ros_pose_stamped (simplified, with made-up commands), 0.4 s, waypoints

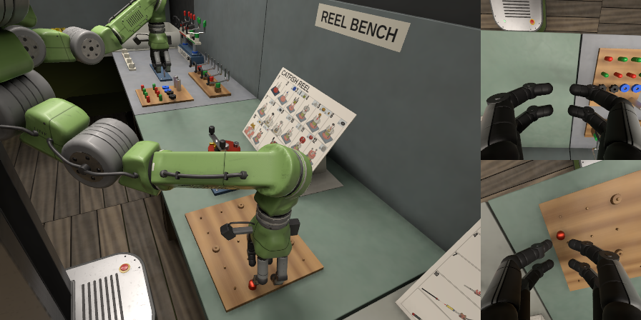R 447 -474 72, 0 0 -100, 26 97 0, 24, tips 19 -20 147, 18 20 146, -18 20 147, -18 -20 147. L 448 399 205, 0 0 -100, 0 100 0, 22, tips 18 19 130, 18 -19 131, -18 -19 131, -18 19 131. Base. Camera 229 -758 588, 38 73 -57, 90 -43 6
right_pose: {position: {x: 0.4470, y: -0.4741, z: 0.0725}, orientation: {x: -0.130, y: -0.992, z: -0.002, w: 0.002}}
right_gripper: {position: 0.0239}
right_thumb: {thumb_x: 0.0186, thumb_y: -0.0202, thumb_z: 0.1468}
right_index: {index_x: 0.0184, index_y: 0.0197, index_z: 0.1465}
right_middle: {middle_x: -0.0184, middle_y: 0.0199, middle_z: 0.1467}
right_ring: {ring_x: -0.0184, ring_y: -0.0200, ring_z: 0.1467}
left_pose: {position: {x: 0.4479, y: 0.3985, z: 0.2049}, orientation: {x: 0.000, y: 1.000, z: 0.001, w: 0.002}}
left_gripper: {position: 0.0222}
left_thumb: {thumb_x: 0.0181, thumb_y: 0.0191, thumb_z: 0.1304}
left_index: {index_x: 0.0184, index_y: -0.0191, index_z: 0.1307}
left_middle: {middle_x: -0.0184, middle_y: -0.0188, middle_z: 0.1306}
left_ring: {ring_x: -0.0184, ring_y: 0.0188, ring_z: 0.1309}
base: {forward: 0.0000, left: 0.0000, turn_left: 0.000}

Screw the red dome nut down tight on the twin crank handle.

right_pose: {position: {x: 0.4485, y: -0.4740, z: 0.0259}, orientation: {x: -0.134, y: -0.991, z: -0.001, w: -0.001}}
right_gripper: {position: 0.0241}
right_index: {index_x: 0.0184, index_y: 0.0202, index_z: 0.1469}
right_middle: {middle_x: -0.0184, middle_y: 0.0197, middle_z: 0.1470}
right_ring: {ring_x: -0.0184, ring_y: -0.0196, ring_z: 0.1470}
left_pose: {position: {x: 0.4477, y: 0.3978, z: 0.2044}, orientation: {x: 0.000, y: 1.000, z: 0.000, w: 0.001}}
left_gripper: {position: 0.0220}
left_thumb: {thumb_x: 0.0181, thumb_y: 0.0195, thumb_z: 0.1304}
left_index: {index_x: 0.0184, index_y: -0.0186, index_z: 0.1306}
left_middle: {middle_x: -0.0184, middle_y: -0.0189, middle_z: 0.1305}
left_ring: {ring_x: -0.0184, ring_y: 0.0189, ring_z: 0.1308}
